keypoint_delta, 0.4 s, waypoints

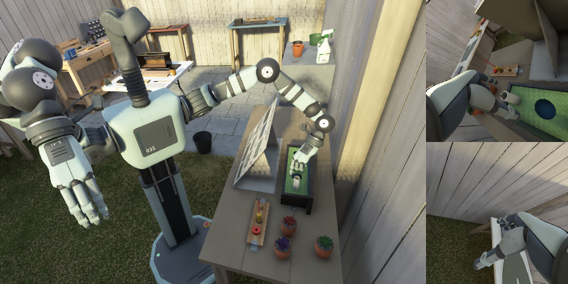R -243 298 271, 0 100 0, 54 0 -84, 81, tips 13 -10 103, 18 89 104, 3 90 105, -11 90 102. L 263 685 683, -1 100 1, 82 0 57, 50, tips 18 3 105, 14 -82 106, 5 -35 60, -9 -33 54. Base. Camera 1693, -7 60 80, 99 12 0

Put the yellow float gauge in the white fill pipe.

R499500500501500500501500500t500500500 L500500501511501504491500491t494508498i498493498m500499501r500500501 B500500500
